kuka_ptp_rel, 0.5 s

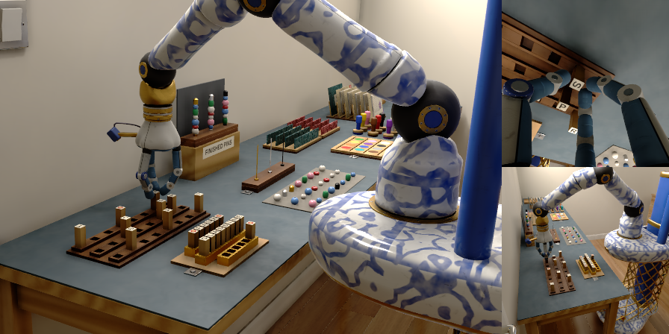R joints -25 50 -35 87 33 54 70, 589 25 55, 0 1 -100, 0 -100 -1, 16, tips 0 -29 147, 8 5 146, -9 5 147. Torso joints 519. Base. Camera -155 1070 482, 43 -86 -28, -89 -46 4

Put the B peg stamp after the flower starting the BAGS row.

PTP_REL {A1 0.04, A2 0.06, A3 0.05, A4 -0.02, A5 0.02, A6 -0.05, A7 -0.02}
GRIP(10.8)
SET_thumb({thumb_x 0.0, thumb_y 1.7, thumb_z 0.0})
SET_index({index_x -2.3, index_y -1.1, index_z -1.1})
SET_middle({middle_x 1.6, middle_y -1.4, middle_z -1.4})
